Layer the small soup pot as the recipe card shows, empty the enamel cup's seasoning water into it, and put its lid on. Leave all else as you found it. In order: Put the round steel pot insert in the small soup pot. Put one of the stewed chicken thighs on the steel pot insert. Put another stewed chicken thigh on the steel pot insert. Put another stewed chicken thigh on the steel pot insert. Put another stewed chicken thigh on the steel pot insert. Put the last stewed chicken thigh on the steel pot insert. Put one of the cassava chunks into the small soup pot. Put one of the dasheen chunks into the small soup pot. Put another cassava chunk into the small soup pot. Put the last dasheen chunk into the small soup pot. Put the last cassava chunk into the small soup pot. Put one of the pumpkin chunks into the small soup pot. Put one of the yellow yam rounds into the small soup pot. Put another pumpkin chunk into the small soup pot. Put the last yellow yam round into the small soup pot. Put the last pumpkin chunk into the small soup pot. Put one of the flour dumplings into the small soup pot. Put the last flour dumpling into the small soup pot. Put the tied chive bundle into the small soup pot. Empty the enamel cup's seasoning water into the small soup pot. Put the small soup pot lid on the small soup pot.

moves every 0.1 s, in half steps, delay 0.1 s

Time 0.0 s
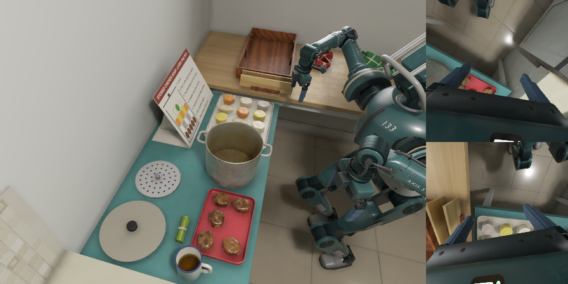C546 R607706534501600500510500401110e664657582 L599676365499600500512500401110e662637327

hold
B503501498
B511504492
B522509485
B533513477
B542517470
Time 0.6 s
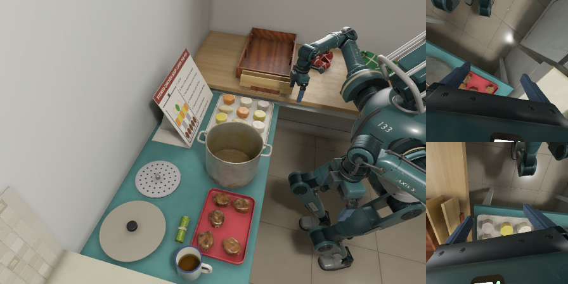C546 R603706533501600500506500400110e662657579 L588676364499600500508500400110e650637324

B550520464
B557522460
B561523458
B564524456
B563524456
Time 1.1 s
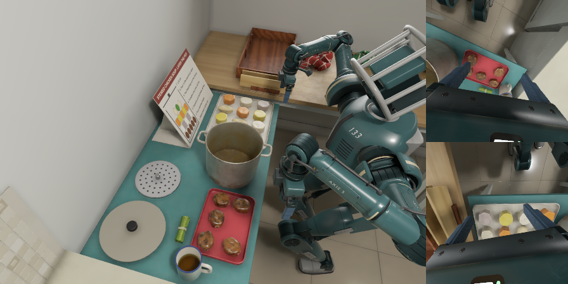C546 R586706531501600500492500400110e652657567 L548676366500600500493500400110e603637317

B562523456
B557521459
B551519464
B543517469
B535514475
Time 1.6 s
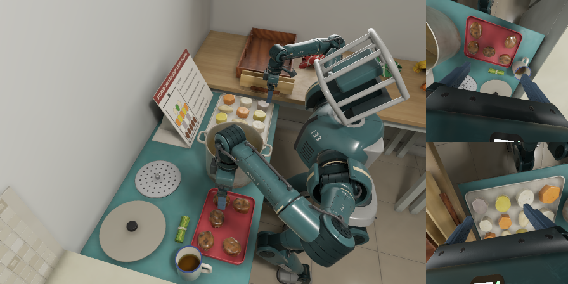C546 R572706531501600500479500402110e642657559 L512676372500600500480500402110e564637316

B525510483
B514506490
hold
hold
hold
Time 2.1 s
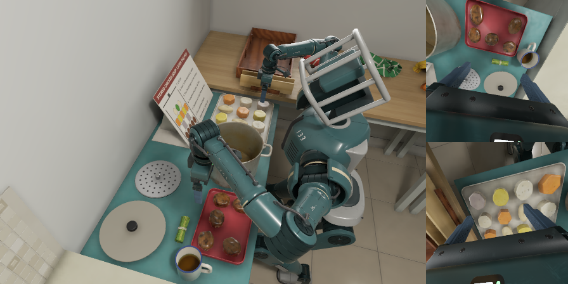C546 R567706531501600500474500403110e638657556 L500676376500600500476500403110e546637318

hold
hold
hold
L485500516500500500460
L467500533500500500460
L450500554500500500460
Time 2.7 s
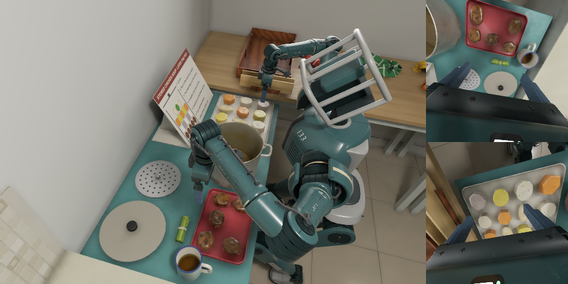C546 R567706531501600500475500403110e638657556 L499676377499600500476500403108e545636319

L437500568500500500460
L428502574500500500460e449472585
L426504576500500500465e450478589
L428506576500500502500e450490589
L428512576e451502591
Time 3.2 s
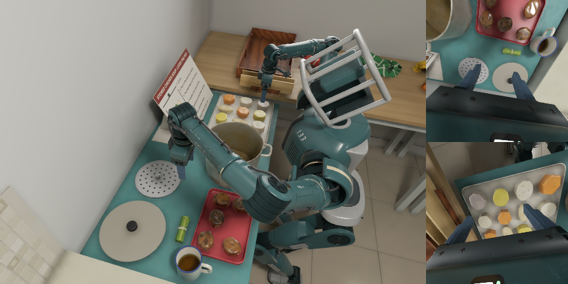C546 R567706531501600500474500403110e638657556 L481676396501600500476500403059e530629343

L428522574e451512593
L430530573e456522594
L431540571e458532595
L436548566
L443560560
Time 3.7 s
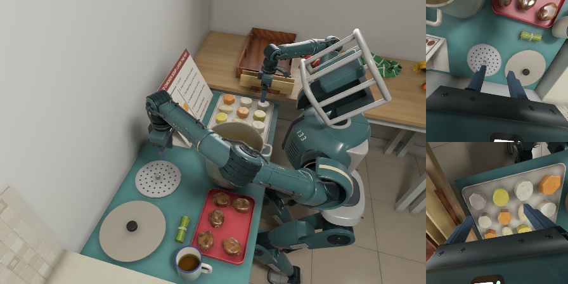C546 R567706531501600500474500403110e638657556 L463684415501600500476501403046e518636368

L449572552
L457584542
L463592534499500502500
L475596525e485552537
L484596517e487546524
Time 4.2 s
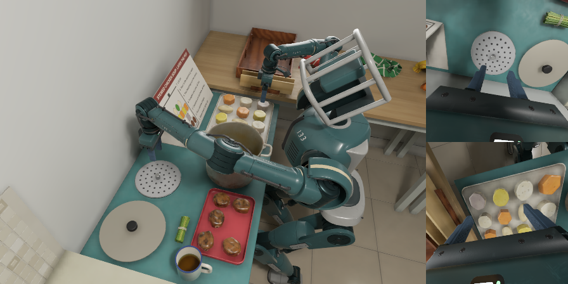C546 R567706531501600500474500403110e638657556 L452702426501600500476500403046e512649382

L489578507e492536508
L495560503
L498532500
L500512500500502500500
hold
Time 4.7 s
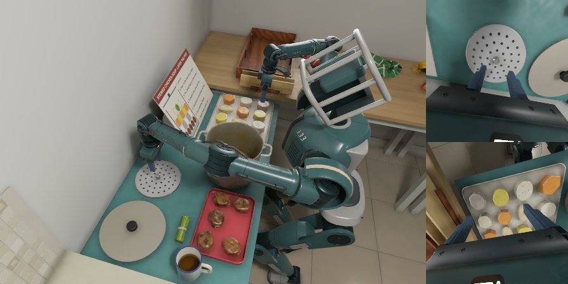C546 R567706531501600500474500403110e638657556 L450721429500600500476500403046e510658385

L500498500500500500500
L500502500
L500516500
L500534500
L500554502
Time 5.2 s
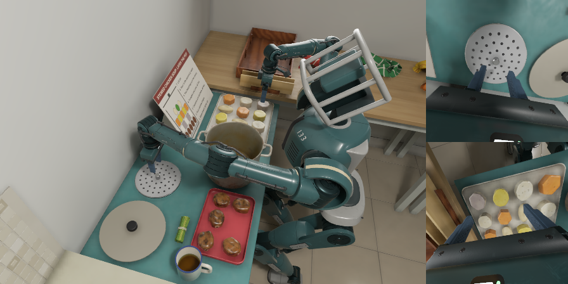C546 R567706531501600500474500403110e638657556 L450723429500600500475500403046e510659385

L501566504
L501564504
L499552502
L499536502
L500528502500500500464
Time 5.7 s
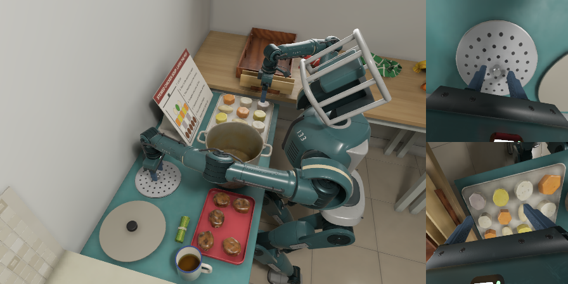C546 R567706531501600500474500403110e638657556 L450737430500600500475500403046e509667386

L500518500
L500510500
hold
L500502502
hold
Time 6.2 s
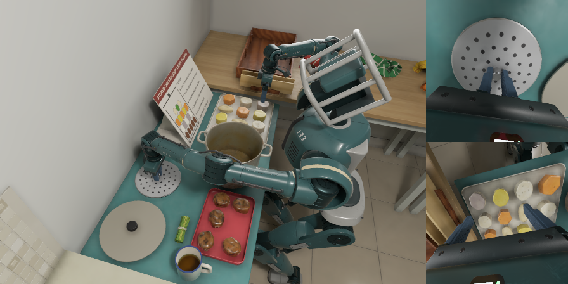C546 R567706531501600500474500403110e638657556 L450741430500600500475500403019e509670386

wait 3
L500478500
L500452500500502500500
L500418498500508502500
L502398500500516500500
L506388500500522500500
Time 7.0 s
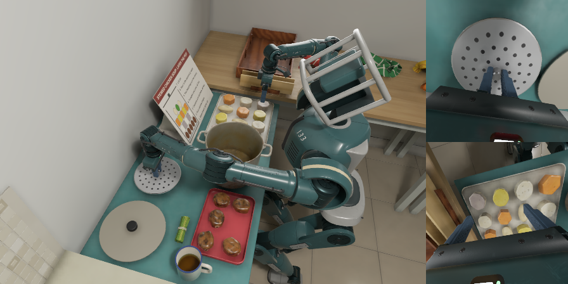C546 R567706531501600500474500403110e638657556 L450729430500600500471500404019e509662384

L511390503500526500500
L519390503500530500500e513440495
L526390506500530500500e516438496
L537396509500530500500e518442489
L548400511500530498500e521444484
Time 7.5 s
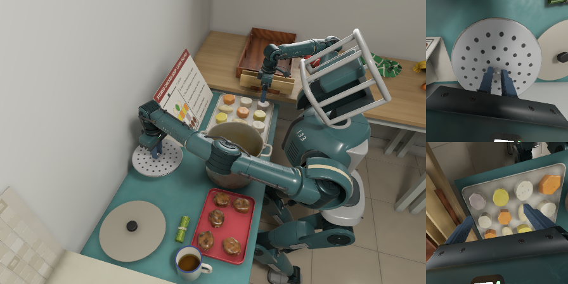C546 R567706531501600500474500403110e638657556 L455701431499600500448500414019e513647382

L561410512500530498500e521444478
L574420516500530500500e523446469
L587438519500530500500e524452463
L596452519500530498500e524458463
L602470522501530498500e521464468
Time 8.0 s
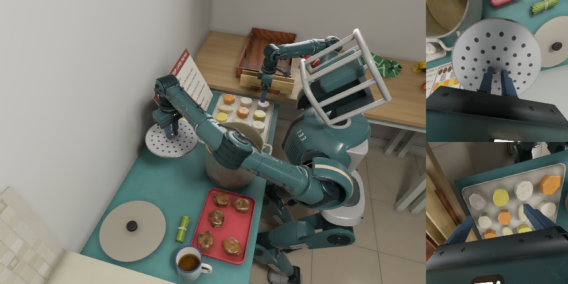C546 R567706531501600500474500403110e638657556 L474680435499600500427499432019e519634374

L605484523501530498500e519472470
L609494524500530498500e517478477
L609498524500530500500e515480486
L607500525500530500500e515482492
L609500524500530498500e512482499
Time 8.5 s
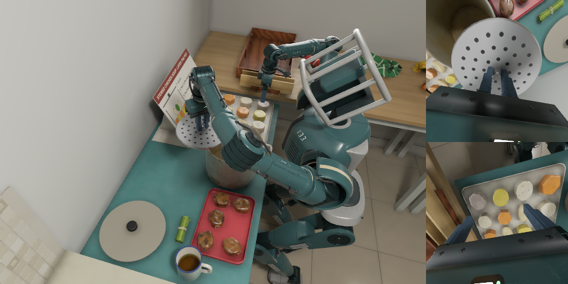C546 R567706531501600500474500403110e638657556 L501677440499600500411499455019e524627368

L605510525500530498500e510486506
L599524523501530498500e507492511
L575556518501530498500e495508512
L548584511500530498500e481524513
L522604505500530498500e470538514
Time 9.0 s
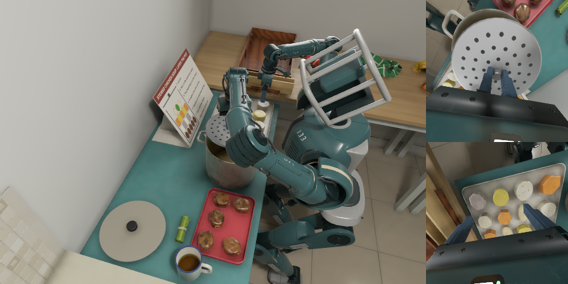C546 R567706531501600500474500403110e638657556 L525685446500600500402500481019e524628371

L507608502500530500500e468544512
L500608500500530500500e468548514
L500610500500530500500e471550516
L500610500500528500500e474550519
L500604500500522500500e476548520
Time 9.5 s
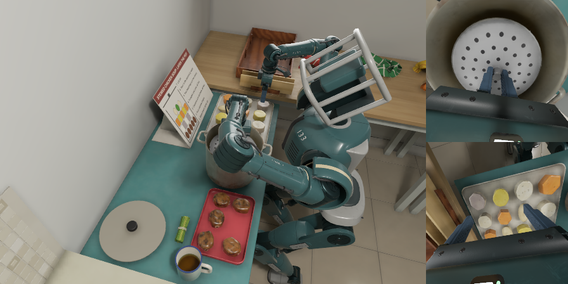C546 R567706531501600500474500403110e638657556 L527712446500600500400500506019e517638374

L500592498500512500500e480546519
L501576498e486538518
L500556500e491526513
L500538500e494518510
L500526500e498510507
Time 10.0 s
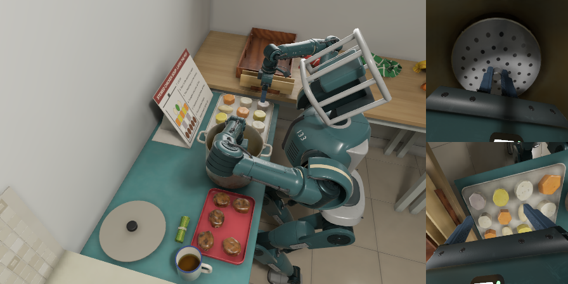C546 R567706531501600500474500403110e638657556 L527735446500600500401500516019e512649379

L500524500500500500517
L500516500
L500508500
hold
L500502500
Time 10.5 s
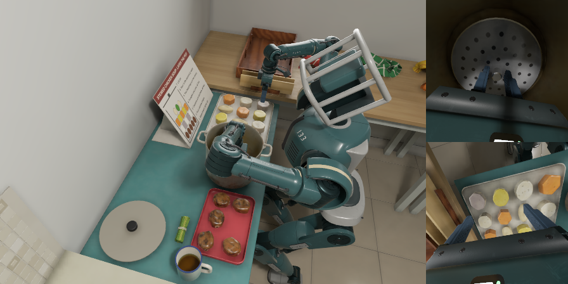C546 R567706531501600500474500403110e638657556 L527740446500600500401500516036e512651381

hold
hold
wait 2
L500474500
L500446500500500500540
L500418498500500500540
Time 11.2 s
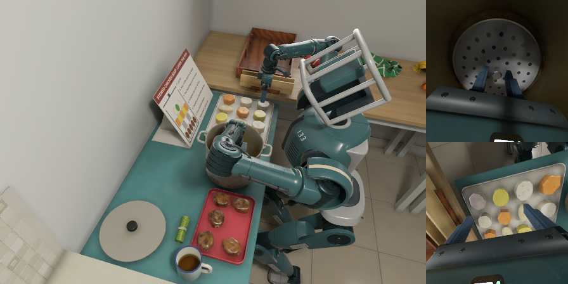C546 R567706531501600500474500403110e638657556 L527736446500600500401500516036e512650380

L501398496500500500540e517450471
L502388491500500500532e523446467
L502388485500502500500e524450463
L504394474501508498500e523460451
L505402464501518498500e521468443
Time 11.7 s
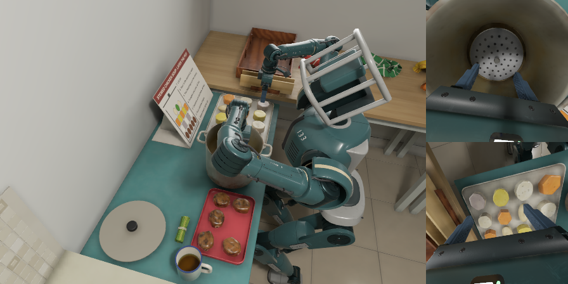C546 R567706531501600500474500403110e638657556 L527707443500600501402500519079e518636369

L507420455504528499500e517484438
L508440451504536499500e513496437
L511456444503540497500e512508433
L512468439503538497500e512514431
L510480434503538497500e512522427
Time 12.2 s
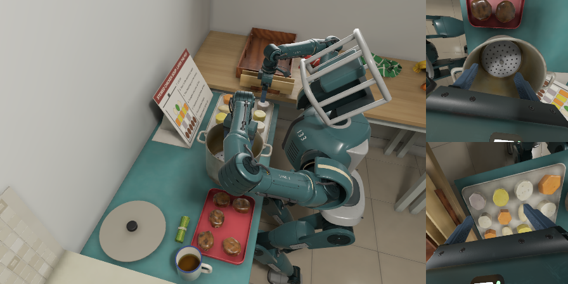C546 R567706531501600500474500403110e638657556 L530691429502600504412500548079e522636351

L512492431503540497500e514528424
L513502429503540495500e516534426
L513510429503540495500e519540427
L512522433503538495500e520544431
L511532437503538495500e521546437
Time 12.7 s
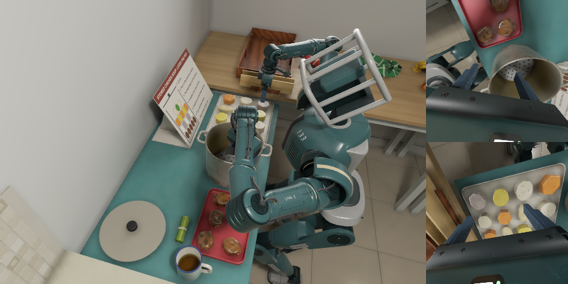C546 R567706531501600500474500403110e638657556 L533692410507600507435500576079e526645332

L511544444503540495500e521546445
L509552452503540495500
L509560461502540493500
L507566469500538494500
L505572478501538496500
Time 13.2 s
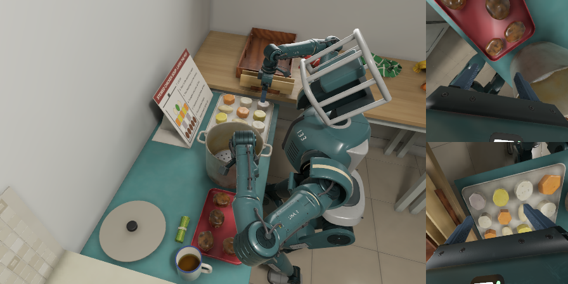C546 R567706531501600500474500403110e638657556 L535704399514599506462500593079e530655322

L504574484501536496500
L503568489501526498500
L503558495500516498500
L500536498500508500500
hold
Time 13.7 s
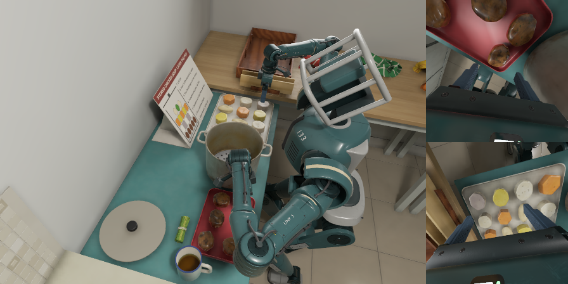C546 R567706531501600500474500403110e638657556 L536722396518598502486500599079e530665319

L500500500
hold
L500500500
Le500494502
hold
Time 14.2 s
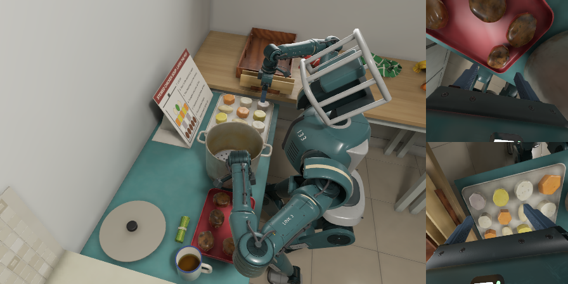C546 R567706531501600500474500403110e638657556 L536722396517598503486500599079e530666319

hold
L502518500500500500504
L502538501
L504550501
L504552501
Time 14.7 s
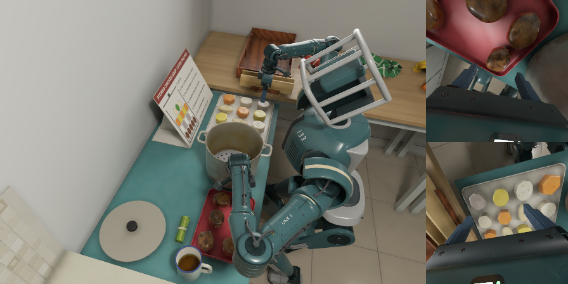C546 R567706531501600500474500403110e638657556 L536727396517598503486500599083e529666320

L504546501
L502534501500500500496
L502520501
L500510500500500500496
L500504500500500500496
